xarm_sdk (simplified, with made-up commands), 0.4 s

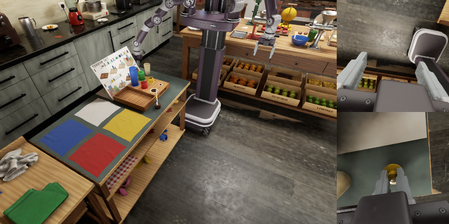R 379 -559 42, 22 -1 -98, 0 -100 1, 16. L 261 484 337, 0 0 -100, 0 -100 0, 94. Base. Camera 1697 541 931, -65 -38 -66, -49 87 -2
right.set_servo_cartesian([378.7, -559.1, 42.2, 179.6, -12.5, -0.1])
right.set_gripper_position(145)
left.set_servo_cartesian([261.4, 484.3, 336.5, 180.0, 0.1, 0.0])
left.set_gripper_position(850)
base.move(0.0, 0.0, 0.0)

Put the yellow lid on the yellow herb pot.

right.set_servo_cartesian([372.0, -559.0, 104.0, 179.8, -12.3, -0.2])
right.set_gripper_position(3)
left.set_servo_cartesian([261.2, 484.5, 336.5, 180.0, 0.1, 0.0])
